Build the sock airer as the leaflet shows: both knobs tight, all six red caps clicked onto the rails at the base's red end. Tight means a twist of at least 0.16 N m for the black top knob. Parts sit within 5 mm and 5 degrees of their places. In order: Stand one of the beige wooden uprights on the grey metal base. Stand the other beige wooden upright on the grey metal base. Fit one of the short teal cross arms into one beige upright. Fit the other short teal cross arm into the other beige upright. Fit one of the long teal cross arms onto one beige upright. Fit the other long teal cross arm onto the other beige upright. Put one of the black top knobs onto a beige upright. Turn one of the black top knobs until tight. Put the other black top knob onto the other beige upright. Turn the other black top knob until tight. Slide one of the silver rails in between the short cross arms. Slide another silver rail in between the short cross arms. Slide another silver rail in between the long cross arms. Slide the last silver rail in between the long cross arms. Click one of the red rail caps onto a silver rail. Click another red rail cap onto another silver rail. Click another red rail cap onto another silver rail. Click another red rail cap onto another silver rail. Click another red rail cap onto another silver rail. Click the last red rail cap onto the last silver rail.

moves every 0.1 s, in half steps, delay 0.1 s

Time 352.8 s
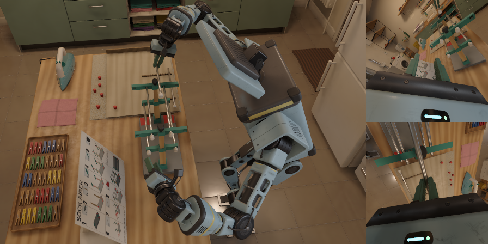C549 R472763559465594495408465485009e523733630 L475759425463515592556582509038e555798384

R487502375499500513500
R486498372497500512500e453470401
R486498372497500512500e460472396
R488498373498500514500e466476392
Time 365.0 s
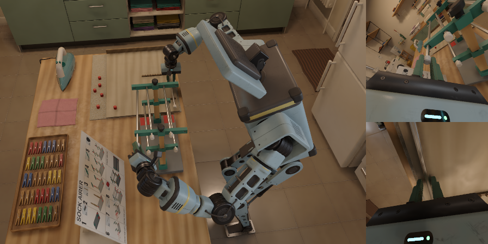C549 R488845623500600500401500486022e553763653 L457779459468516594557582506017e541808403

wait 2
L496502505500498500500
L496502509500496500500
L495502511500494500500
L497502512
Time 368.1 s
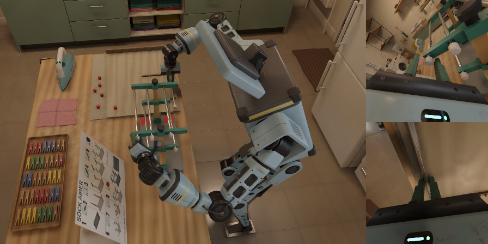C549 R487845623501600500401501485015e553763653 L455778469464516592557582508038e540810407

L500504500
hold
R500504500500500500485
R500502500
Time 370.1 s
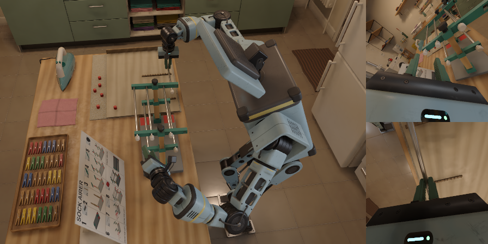C549 R483813622495600500401495485009e557760654 L471771446465515592557582508038e552808393

R472386489499500506500 L572466421503504499500
R470384488499500506500e468468488 L570466420503504499500e546488466
R472384485498500508500 L566468425502504501500
R474386475498500510500 L560472433502504501500
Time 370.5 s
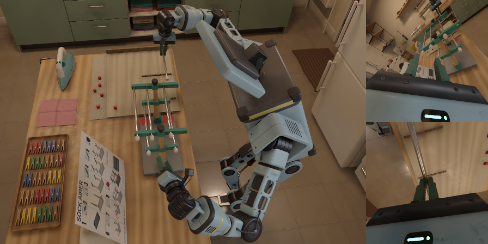C549 R476787619489599499402489486009e551755652 L487764428467514593557582509038e564805384

R478394457498500510500 L546478448502504501500
R480402438499500511500 L529486465
R488424415499500513500 L515494483
R496444399499500513500e464460472 L505498494
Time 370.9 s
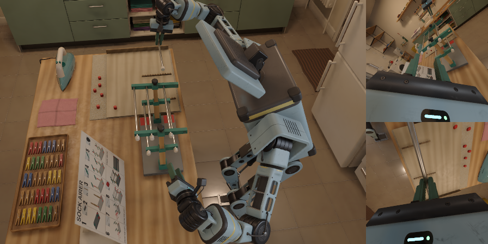C549 R472765608481598497403481486009e542747648 L496760419468513594557582508038e570803380

R504466387499500513500e465462471
R509484381497500512500e465470471
R512500382498500510500e460476466
R513504381498498510500e459472461
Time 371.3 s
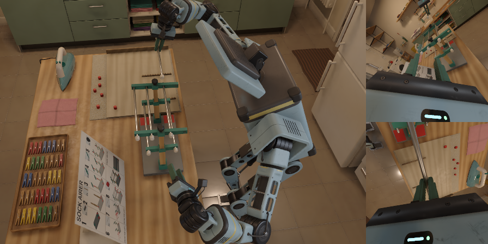C549 R473759584472596497405472486009e534739641 L496760418468513594557582508038e571803380

R514508379498498510500
R516508380497500512500
R516506380497500512500
R515506381498500510500e452466432
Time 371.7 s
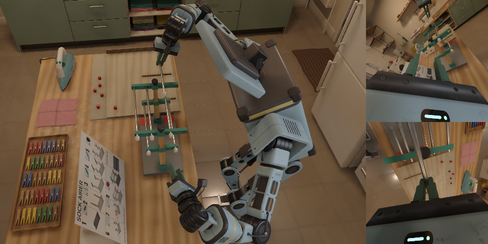C549 R477760558465593496408464486009e524733631 L496760418468513594557582508038e571802380

R515506381498498510500e455462422
R515506381498498510500e456464414
R515506381498500510500e460468406
R514508379498500510500e463472399
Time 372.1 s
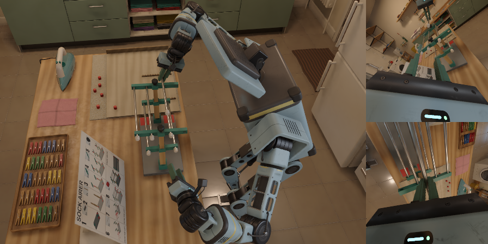C549 R480762532458591494410458486009e514725614 L496760418468513594557582508038e571802380

R515506381497500512500e470474394
R516504380497500512500e477476392
R515506381498498510500e486480388
R514506383498498510500
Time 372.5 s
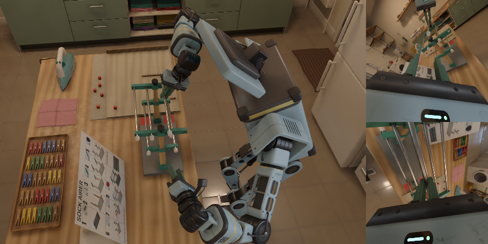C549 R483763506451587493414451487009e507719591 L496760418468513594557582508038e571802380

R514504390497500512500
R514504398498500510500 L500500500
R509502423498500508500
R507502446
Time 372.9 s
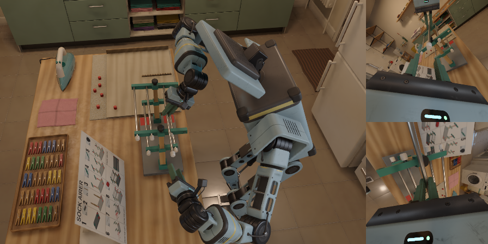C549 R487764483445583492418445488009e507717567 L496760418468513594557582508038e571803380

R503500475498498504500
R501500494
hold
R500500500
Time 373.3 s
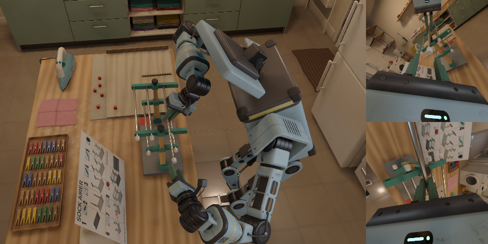C549 R487764479443582491419443488009e508717560 L496760418468513594557582508038e571803380

hold
hold
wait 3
L501500498
L503500497
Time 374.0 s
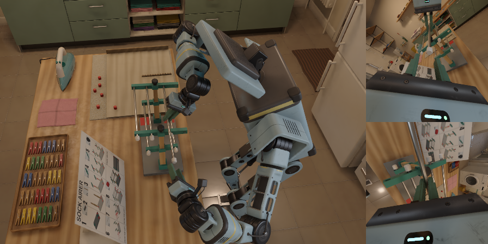C549 R487765478443582491419443487009e508717560 L496760418468513594557582508038e571803380

hold
hold
hold
L503502523504500500500
L503504546506500501500
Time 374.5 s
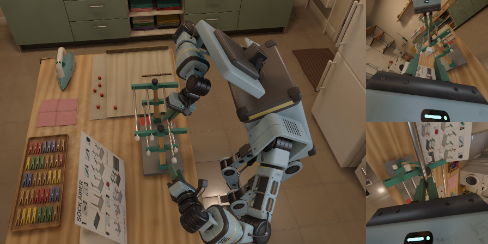C549 R487765478443582491419443487009e508717560 L496760418468513594557582508038e571803380

L498506552
L491506542
L493504525502500501500
hold
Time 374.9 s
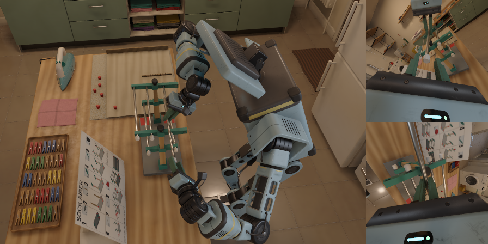C549 R487764479443582491419443488009e508717560 L496761428468510594557582510038e570806382

L500500500
hold
L500500500500500500462
hold
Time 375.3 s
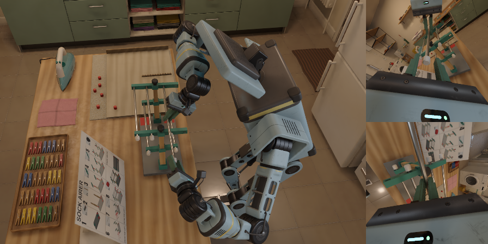C549 R487764478443582491419443487009e508717560 L495761429468509594556582511038e570807383

hold
hold
hold
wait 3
R500500500500500500515
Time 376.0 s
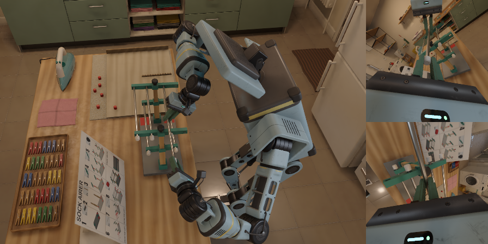C549 R487765478443582491419443487009e508717560 L495761429468509594556582511017e570807383

R500500500500500500512
hold
hold
R507490503500502500500 L501500487
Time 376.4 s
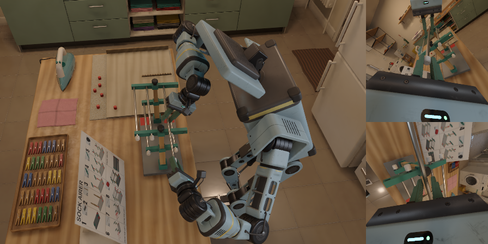C549 R487765478443582491419443487021e508717560 L495761429468509594556582511017e570807383

R518470508 L502500461
R515464534496510500500 L505502432
R493478572487524499500 L509504409
R475492603483534499500e496496595 L510506392498500499500
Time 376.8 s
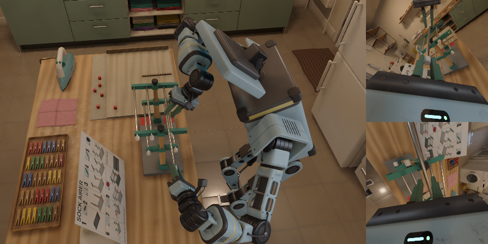C549 R490759483443582493419442493021e509715563 L496762418468509594556582511017e571806381

R464498616481538498500e498502605 L509506385
R465498618481540498500e503508607 L520516395
R465500618482540496500e508516607 L538536418
R465500618484540497500e514520603 L552554454
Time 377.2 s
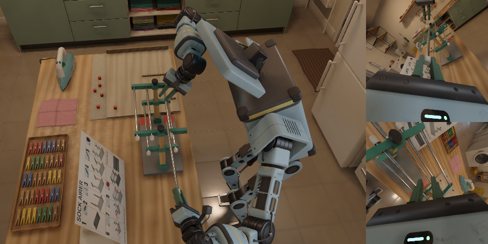C549 R482758508442582497420445525021e509715584 L500765395468510594556582510017e573799377

R465498618483540499500e520522600 L560562488500502500500e572526500
R465498618481540498500e525526599 L556560508e573526505
R466498616481538498500e529532595 L545546512
R466502616483538499500e534532588 L527528508
